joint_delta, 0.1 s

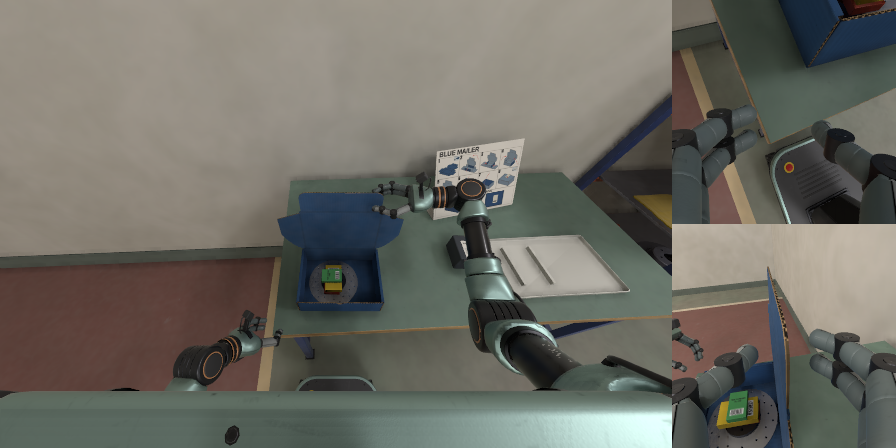R joints 28 15 76 91 -89 15, 585 -121 1127, 13 97 -21, 99 -13 -1, 42, tips 0 -30 145, 12 29 146, -12 29 147. L joints -42 14 123 31 -49 67, 301 200 867, 48 -34 -81, -39 -91 14, 44, tips 0 31 145, 12 -30 147, -12 -30 147. Torso joints 840. Base. Head 0 52. Camera 129 1 1595, 62 0 -78, 0 -100 0

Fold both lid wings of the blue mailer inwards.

R499501502499501501500t500501500i500500500m500499499 L551513540552482452501t500500500i500500500m500501500 B500500500 E499500
